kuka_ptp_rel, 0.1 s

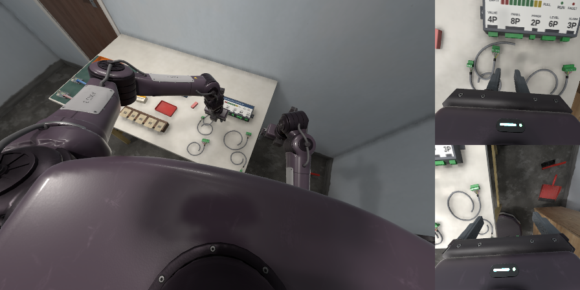R joints -5 1 -7 113 -16 -101 30, 437 -169 150, 14 -3 -99, -14 -99 1, 110. L joints 71 26 -103 75 -53 -20 124, 551 114 72, 24 -4 -97, -20 -98 -1, 30. Torso joints 845. Camera 112 15 752, 38 9 -92, 23 -97 0

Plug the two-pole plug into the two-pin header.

R: PTP_REL {A1 -1.73, A2 0.93, A3 2.67, A4 1.48, A5 0.36, A6 2.34, A7 -0.47}
L: PTP_REL {A1 -0.62, A2 -2.52, A3 0.90, A4 0.09, A5 -4.07, A6 0.32, A7 2.65}
L: GRIP(19.6)
